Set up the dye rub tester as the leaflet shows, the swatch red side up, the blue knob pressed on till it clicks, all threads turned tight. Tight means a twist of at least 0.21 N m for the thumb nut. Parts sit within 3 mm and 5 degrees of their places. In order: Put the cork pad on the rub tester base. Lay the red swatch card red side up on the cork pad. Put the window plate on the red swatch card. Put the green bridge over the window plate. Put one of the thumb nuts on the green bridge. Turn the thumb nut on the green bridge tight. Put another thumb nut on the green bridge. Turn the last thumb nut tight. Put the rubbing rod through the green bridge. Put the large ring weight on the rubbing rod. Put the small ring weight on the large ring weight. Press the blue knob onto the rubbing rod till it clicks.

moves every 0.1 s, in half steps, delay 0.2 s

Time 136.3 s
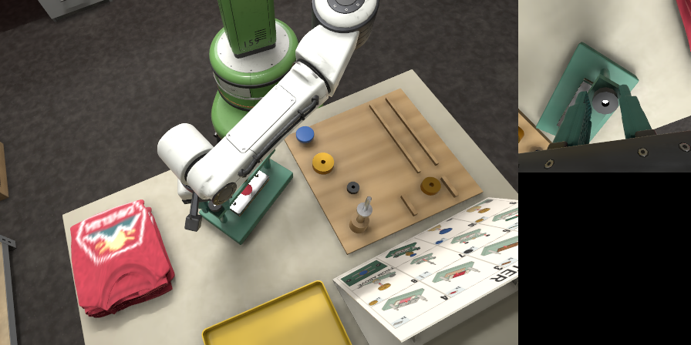C563 R454686325500600500402500480036e519605371

R500500500500390500500
R500498500500390500500
R500500500500390500500e500512504
R500500500502390499500
R500500500501390497500
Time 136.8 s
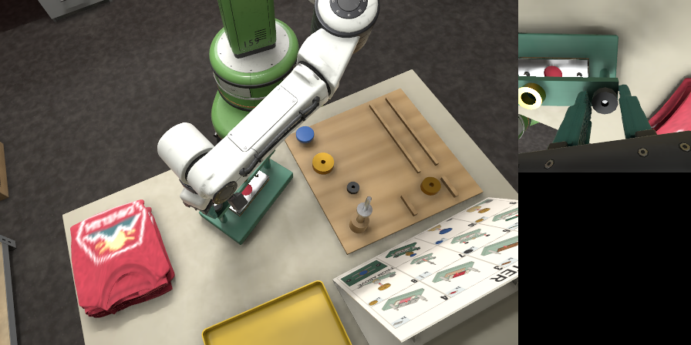C563 R454686325499600500467500406036e519608372

R500500500499390498500e500512504
R501500502500390500500
R500498500500390500500e502512506
R500498500500390500500
R500498500500390500500
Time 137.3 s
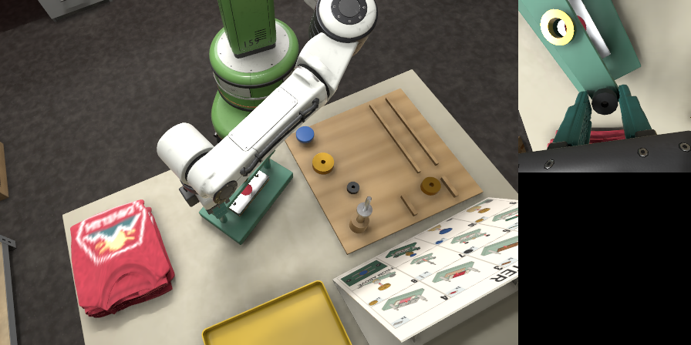C563 R454686325500600500556500417036e519612374

R500500500500390500500e498516507
R500500500500390500500
R500500500500390500500
R501500502500390500500e496516508
R499500503500390500500
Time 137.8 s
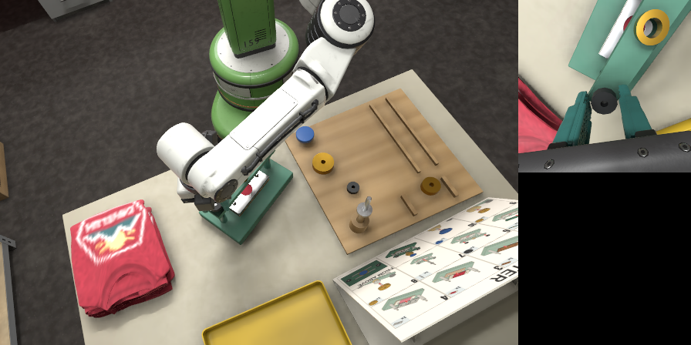C563 R454686325500600500599500516036e518617376

R500498500500390500500
R500500500502390499500e492520507
R500498500500390500500
R498500501500390500500
R500500500500390500500e493520509
